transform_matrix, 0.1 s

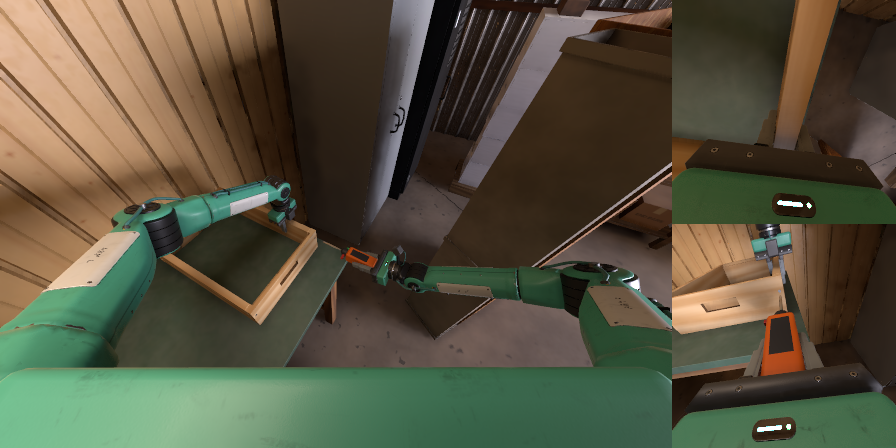R 558 -84 869, 48 84 -27, 87 -50 0, 42. L 716 200 861, 1 0 -100, 87 -49 1, 22. Base. Head 0 50. Camera 134 0 1578, 64 0 -77, 0 -100 0
right matrix: 0.136 0.869 0.477 0.558 0.234 -0.496 0.837 -0.084 0.963 -0.002 -0.270 0.869; gripper: 0.042
left matrix: 0.487 0.873 0.009 0.716 0.873 -0.487 0.004 0.200 0.008 0.006 -1.000 0.861; gripper: 0.022
base: 0.000 0.000 0.000
head: -0.001 0.873

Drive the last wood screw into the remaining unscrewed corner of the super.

right matrix: 0.134 0.868 0.477 0.552 0.231 -0.496 0.837 -0.094 0.964 -0.002 -0.267 0.887; gripper: 0.032
left matrix: 0.495 0.869 -0.010 0.715 0.869 -0.495 0.013 0.199 0.006 -0.015 -1.000 0.861; gripper: 0.048
